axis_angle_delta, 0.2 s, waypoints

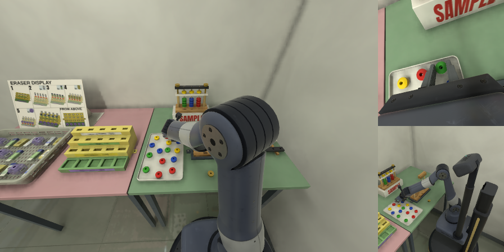R 552 209 25, 64 1 -77, 0 -100 0, 27. Base. Camera 26 151 539, 76 -3 -65, -3 -100 0

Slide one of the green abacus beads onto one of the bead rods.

position: 0.0 -0.7 2.8; rotation: 0.19 -0.97 0.15 0.2; gripper: 2.5
base: 0.0 0.0 0.0
